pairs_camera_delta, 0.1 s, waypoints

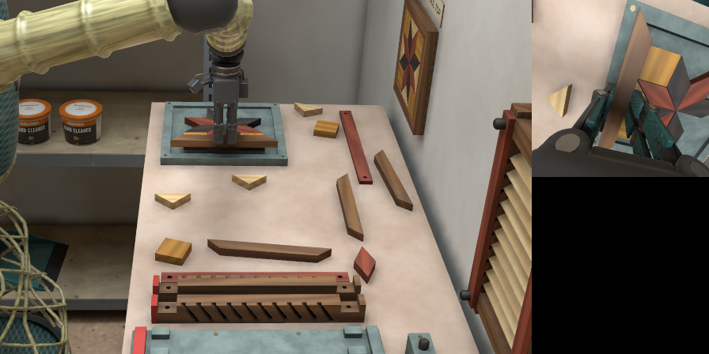R -93 -100 1999, -4 86 51, -6 -51 86, 27. Base. Camera 1005, 4 -86 -51

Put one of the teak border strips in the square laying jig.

position x=-1 y=+10 z=+11 grip=-4 | base forward=+0 left=+0 turn_left=+0.0
